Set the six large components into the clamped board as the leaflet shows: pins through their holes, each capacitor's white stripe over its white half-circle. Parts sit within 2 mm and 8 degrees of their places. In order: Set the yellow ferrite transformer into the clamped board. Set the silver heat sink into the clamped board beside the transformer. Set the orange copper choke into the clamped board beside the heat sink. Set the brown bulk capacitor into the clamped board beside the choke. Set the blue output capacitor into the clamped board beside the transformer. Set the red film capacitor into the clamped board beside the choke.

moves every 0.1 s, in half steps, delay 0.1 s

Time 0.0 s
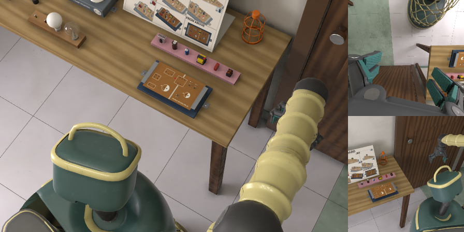C566 R567814376501600501435500576112e518698283

hold
B500500505
B500500519
R499500503 B500500536
R498500505 B500500551
R498500505 B500500560
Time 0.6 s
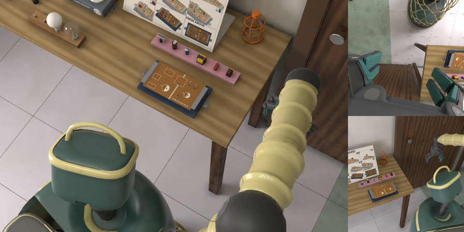C566 R560814389500600501428500569112e520698291

B500500564
B500500562
B500500553
B500500540
B500500523
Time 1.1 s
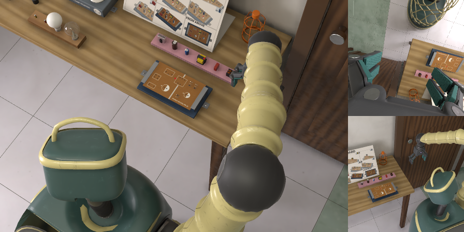C566 R541814413501600501416500554112e521698307

R501500497
R502500495
hold
hold
hold
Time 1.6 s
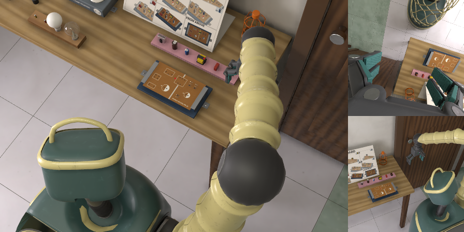C566 R539814415500600501414500552112e521698311

R496502506500504500460
R492510513500508500460
R486524526500516500460
R480540539500524500460
R472556552500532500470
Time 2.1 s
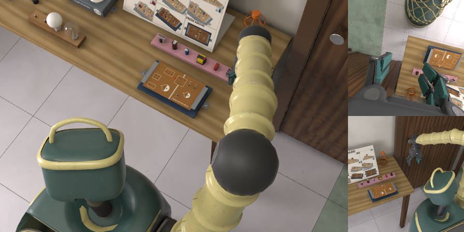C566 R537817419500600501420500559067e519698315

R465564563500540500500
R459568576500550500500
R454568586502558499500
R450568592502564499500
R451568594502568499500e445548609
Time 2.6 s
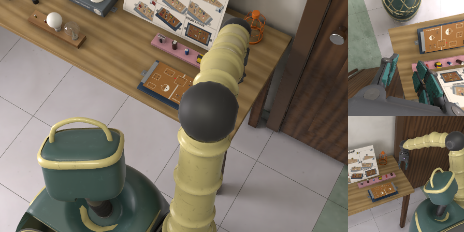C566 R526835438500600500453500588047e504704343

R451570594502570499500e487552596
R453570593503570501500e516554588
R452568591503566501500e528558584
R451568590502562499500e531562580
R455568582502554499500e531564574
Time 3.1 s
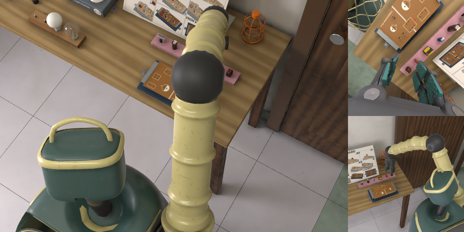C566 R513854463500600499515501599047e500718369

R464568572502546499500e518562568
R471562557503538501500e516556556
R477552544503528501500e522548543
R487534528502518499500e520532527
R493518515502510499500e514518514
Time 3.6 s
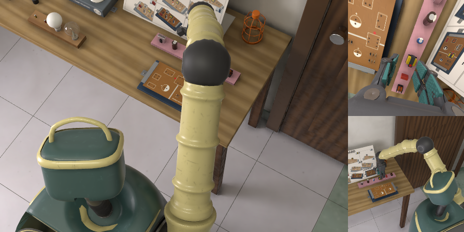C566 R504870479500600499549501587047e505735387

R494506508502506499500e506508506
R497504503e503504503
Re501502502
hold
hold
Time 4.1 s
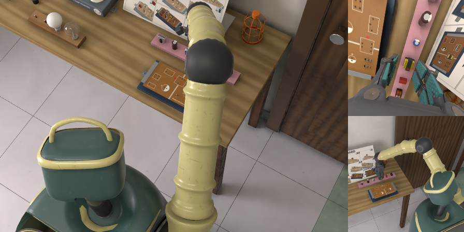C566 R503872481500600500552500585047e507738389

hold
R502500499
R502502499500500500493
R506510504
R512520509
R512530509
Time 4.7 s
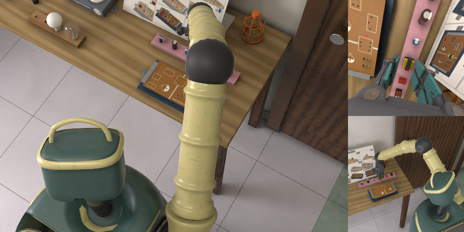C566 R504874482500600500552500585040e507738390

R506534506
R501530502
R498522501
R500512500
R500506500500500500477
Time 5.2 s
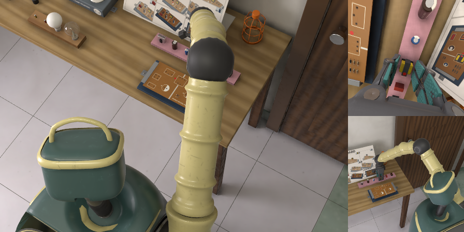C566 R505881483500600500552500585040e508743393

hold
R500500500
hold
R500498500
R500486500
R500472500500498500500
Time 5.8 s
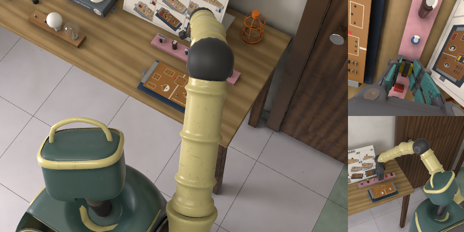C566 R506882483500600500552500585027e508743394

R499460496500486500500
R495458493500470500500
R492472490500450500500e538488480
R489490487501432502500e552498486
R486498484499414503500e559504487
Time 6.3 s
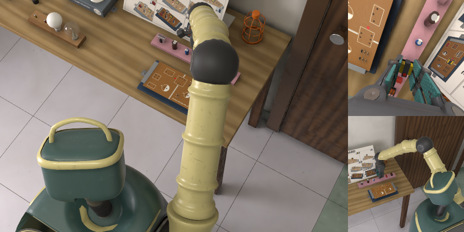C566 R505873481501600500532500595027e511739389

R482500479498404501500e564508488
R478500474500400500500e563508486
R475500471501398502500e560508485
R473498467499398503500e560512485
R470500462498400501500e559514486
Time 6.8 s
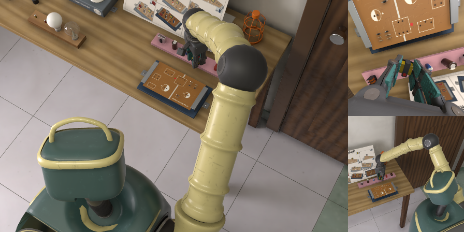C566 R500873475500600500446500584027e527740386

R470500462498400501500e555516487
R468500463499398503500e554520489
R471500466499398503500e554524491
R474500469501398502500e553528494
R477500472500398500500e552534496
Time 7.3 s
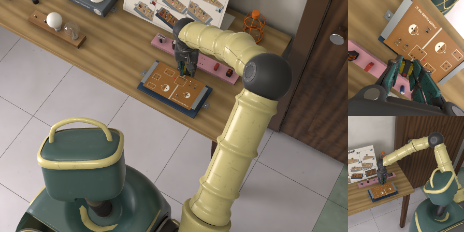C566 R491873465500600500400500504027e542745382

R479500478500400500500e546536498
R481500483498410501500e540534500
R486500486499422503500e534530501
R490500489499442503500e525522499
R493502492500462500500e515516501
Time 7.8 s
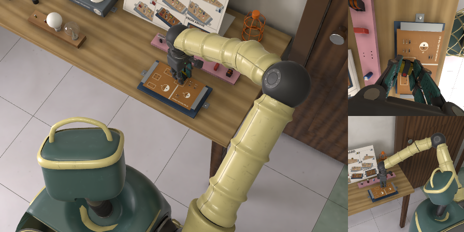C566 R486873460500600500433500426027e554753382

R496506495500480500500
R499508498
R501506502
R500502500502500499500
hold
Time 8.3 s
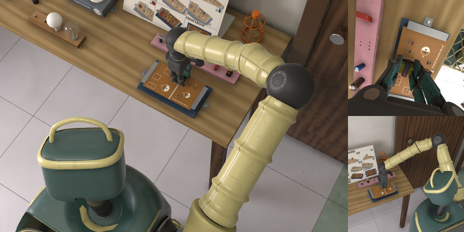C566 R486874459499600500447499415027e556756382

hold
hold
R501500502
hold
hold
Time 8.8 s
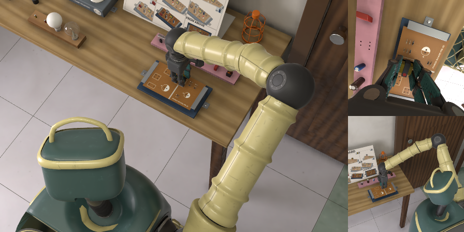C566 R486875459500600500448500415027e556756382

R497502499
R496504499500498500500
R496506501
R498504501
R500504500
R500504500
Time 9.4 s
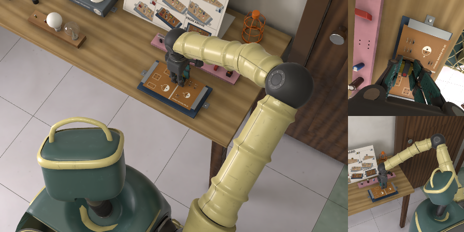C566 R485876459500600500448500414027e556757383

R500504500
R497504499
hold
R500502500
hold
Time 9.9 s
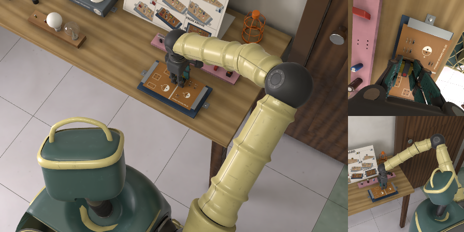C566 R485877459500600500448500414027e555757383

hold
R498500501
R498502501500500500514
R500504500500500500508
hold
hold
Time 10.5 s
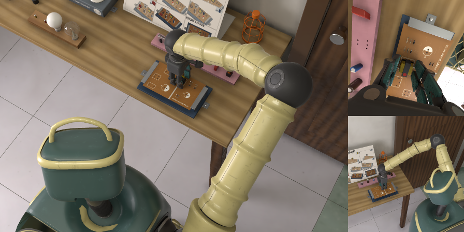C566 R485877459500600500448500414038e555757384

R497496499
R497486499
R500472500500500500512
R498460507e502488489
R495456517e498492494
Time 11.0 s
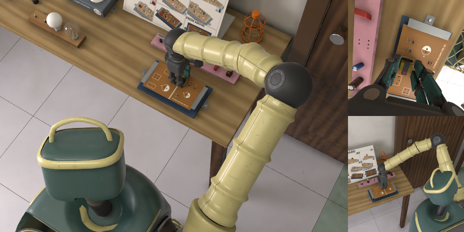C566 R485873459500600500448500414043e555755382

R486470539e484504514
R478488563e468518537
R468500590e454534555
R462502609e441544566
R457502619500502500500e430552572
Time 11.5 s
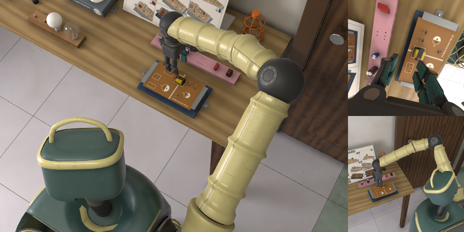C566 R480868472500600500448500414048e549759388

R456504620e426558571
R460516608e429560563
R466526590e437560554
R476526564
R486518537
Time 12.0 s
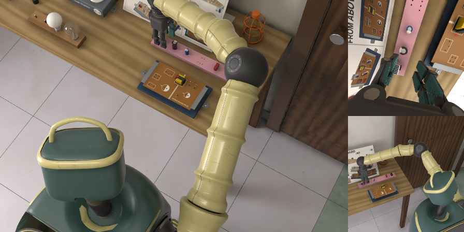C566 R470871502500600499448499415048e531774406

R493510517
R496504508
R499502503
hold
hold
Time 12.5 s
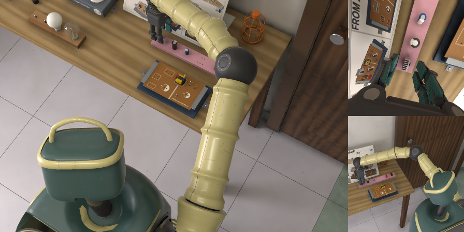C566 R467874507500600500448499415048e526779409

hold
R503506501500500500477
R501512502
R498516501
R498516501
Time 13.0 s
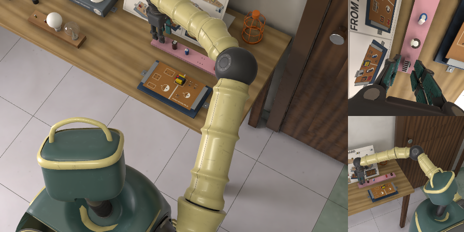C566 R468875507500600500448500415027e526779409

R500512500
R500506500500498500482
hold
hold
R500500500
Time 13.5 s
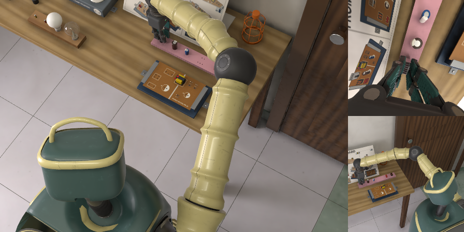C566 R468878507500600500448500414014e526781410

R498498501
R498488501
R499476498
R502456487e512472485
R505444473e522460477
R511452447e537450466
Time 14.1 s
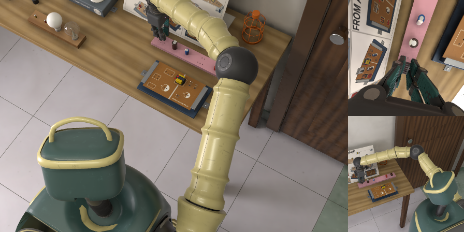C566 R468871506500600500448500414014e527777409

R514474421e548446455
R519488398e558444448
R521496386e560446443
R521502393e553454447
R517508409e542468457
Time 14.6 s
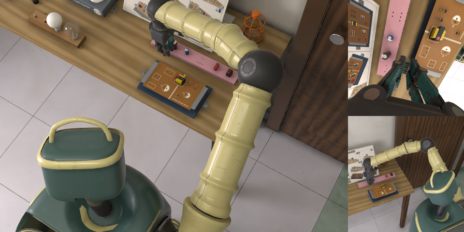C566 R472866481500600501448501414014e540762396

R513516436e529482473
R509522461497502499500e515496488
R504520482
R501514496
R500506500
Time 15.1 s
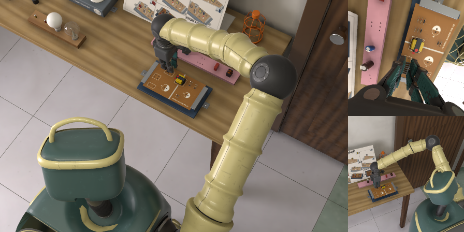C566 R475871469500600500448500415014e547758390

hold
R500500500
R498500501
hold
hold
R500502500
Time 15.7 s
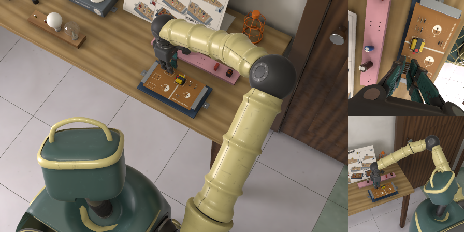C566 R475871469500600500448500415014e546758390

R500506500500498500500
R500506500
R500504500
R499504498
R499504498
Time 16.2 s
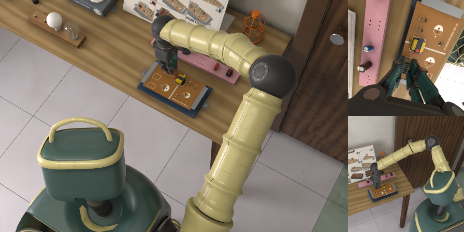C566 R475872469500600500448500414014e546759390

R500504500
R498504501
hold
R500502500
R500500500
hold
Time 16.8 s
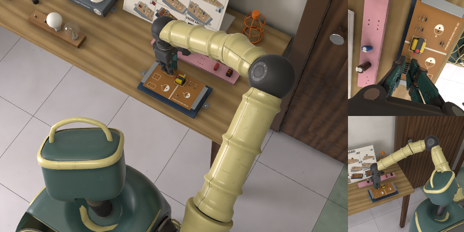C566 R475873469500600500448500414014e546759391

hold
R500502500
R500504500500500500514
R500502500500500500508
hold
hold
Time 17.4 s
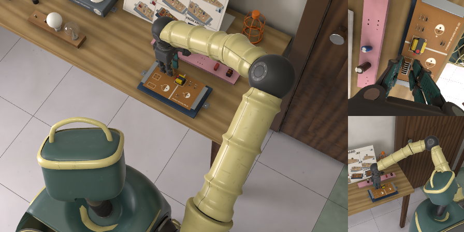C566 R475874469500600500448500414024e546759391

R500498500
R500488500
R502474499500504500525
R516470498500516500500
R538476499500530500500e517482477
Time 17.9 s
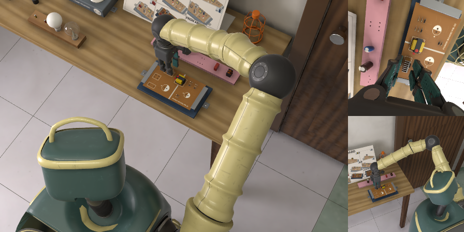C566 R475870469500600500446500416038e546758390

R567488497500552500500e525480470
R590496498500574500500e525472463
R609498495500590500500e525468457
R621500495499598498500e523468456
R626504496499600498500e519472459
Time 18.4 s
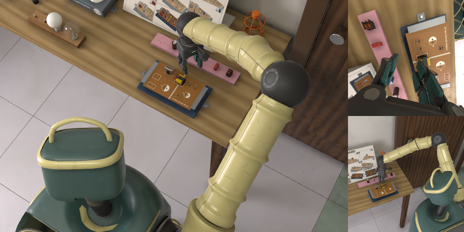C566 R498868468499600500407499465047e552751381

R624510496499600498500e516476467
R611522495499590498500e512486479
R592532497501574497500e506494492
R561530498501550497500
R534520499499528498500
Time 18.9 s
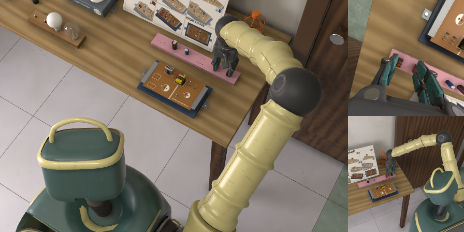C566 R528874467500600500410499544047e557746374

R516510498499514498500
R506504500
R502502499500502500500
hold
R498500501
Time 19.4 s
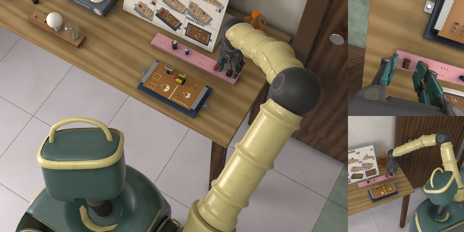C566 R531876467500600500415500553047e557747374

hold
hold
hold
R498508501500498500482
R498518501
R500526500500498500500
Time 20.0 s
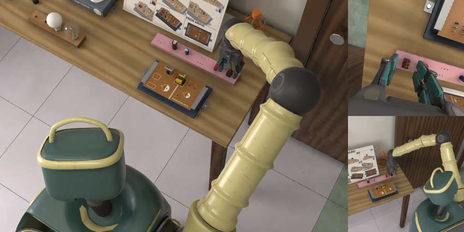C566 R531876467500600500415500552045e556747374

R500524500
R500516500
R500508500500500500480
hold
hold
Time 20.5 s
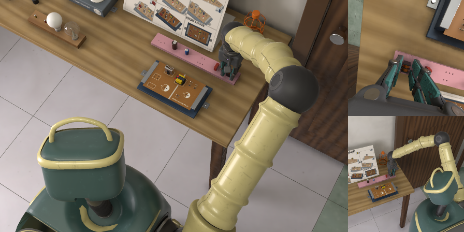C566 R531881467500600500414500551017e556749377

hold
R500498500
R498488501
R496470499500498500500e502488487
R480444498500488500500e499478479
R461426497500476500500e494470477
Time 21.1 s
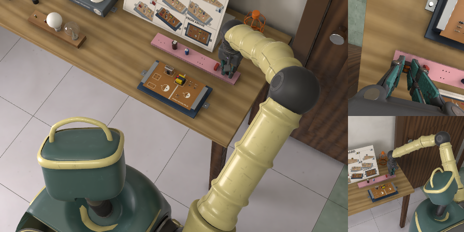C566 R530877467500600500413500550017e556748375

R429432498500458500500e486474486
R403452496500442500500e484488502
R386476496500426500500e483504517
R375492496498414501500e483516529
R371500495498408501500e480526539
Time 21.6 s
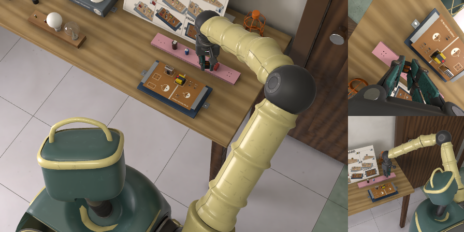C566 R507864466500600500400500500017e553743373

R370500498501408502500e477528542
R371500495501412502500e473530544
R377502495501418502500e467530546
R394512495499434503500e467530544
R416522498499450503500e470530540
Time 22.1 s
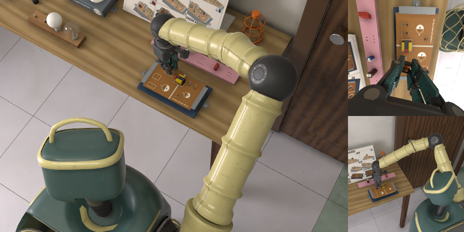C566 R472864465501600500432501427017e545750385

R449536499501470502500e480530533
R477542500501486502500e489526523
R491534499501494502500e496518514
R497520499e499510509
R500510500
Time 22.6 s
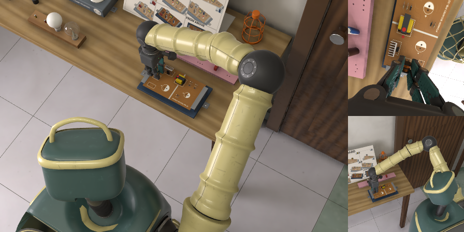C566 R462873464500600500448500414017e540757393

R502506499
hold
hold
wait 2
R500502500
R500506500
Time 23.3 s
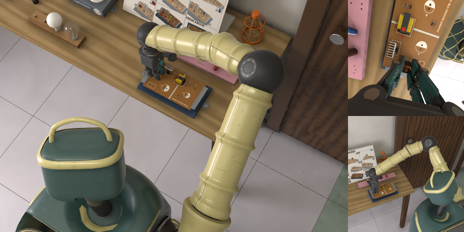C566 R463874464500600500448500415017e540758393

R500506500
R500506500
R500504500
R500504500
R500504500
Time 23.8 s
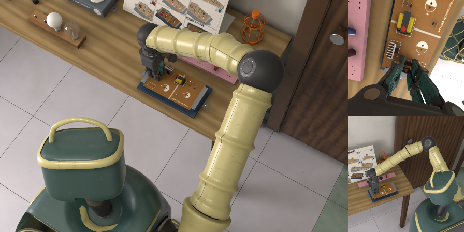C566 R463876464500600500448500415017e540758394

R498504501
hold
hold
hold
R499502498
R499504498500500500515
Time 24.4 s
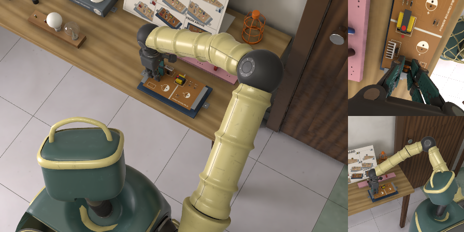C566 R463877464500600500448500415017e539759394

R500504500500500500508
hold
hold
R500496500
R500486500
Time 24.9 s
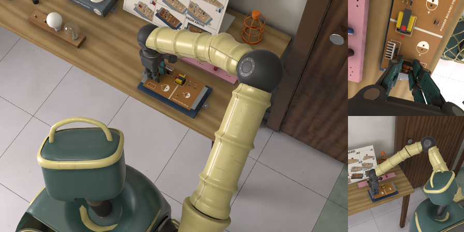C566 R463877464500600500448500415026e539759394

R500474500500500500522
R501456502500502500500e504484486
R502444506e505482483
R509454520500504500500e505490490
R518474538500508500500e501502502
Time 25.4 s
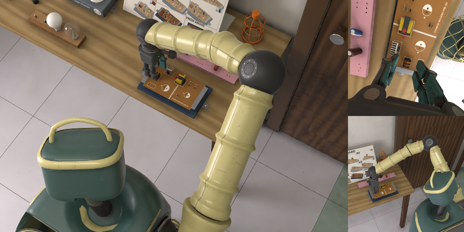C566 R463869465500600500447500415047e540755391

R530492560499514498500e498518513
R540500577499516498500
R547506590500520500500
R548512593500520500500e490542531
R544524582502518499500e490544531
